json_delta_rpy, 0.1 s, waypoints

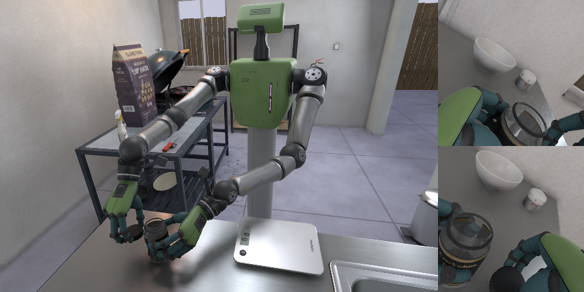R 804 -130 972, 1 12 -99, 99 12 3, 41, tips 16 18 124, 23 73 125, 5 75 125, -10 42 56, -22 41 51. L 803 -55 977, 44 -84 -31, -88 -47 0, 50, tips 16 -13 125, 20 -78 125, 3 -79 125, -13 -78 122, -28 -74 109. Camera 1144 307 1448, -81 -40 -43, -42 91 -5

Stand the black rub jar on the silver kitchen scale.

{"right": {"position": {"x": -4.9, "y": 3.3, "z": 49.6}, "rotation": {"roll": 0.0, "pitch": -0.1, "yaw": 8.2}, "grip": 0.28, "thumb": {"thumb_x": 2.5, "thumb_y": 43.0, "thumb_z": -16.0}, "index": {"index_x": -1.9, "index_y": -22.9, "index_z": -6.9}, "middle": {"middle_x": 0.2, "middle_y": -22.5, "middle_z": -7.9}, "ring": {"ring_x": -1.0, "ring_y": 1.0, "ring_z": 0.0}, "little": {"little_x": 0.4, "little_y": 0.0, "little_z": 0.0}}, "left": {"position": {"x": -0.6, "y": 0.4, "z": 17.5}, "rotation": {"roll": -0.1, "pitch": -0.1, "yaw": 0.0}, "grip": 0.37, "thumb": {"thumb_x": 0.0, "thumb_y": -44.1, "thumb_z": -14.0}, "index": {"index_x": -0.3, "index_y": 24.9, "index_z": -5.9}, "middle": {"middle_x": 0.7, "middle_y": 14.9, "middle_z": -3.7}, "ring": {"ring_x": 0.8, "ring_y": 6.8, "ring_z": -1.0}, "little": {"little_x": 0.0, "little_y": 0.2, "little_z": 0.0}}}
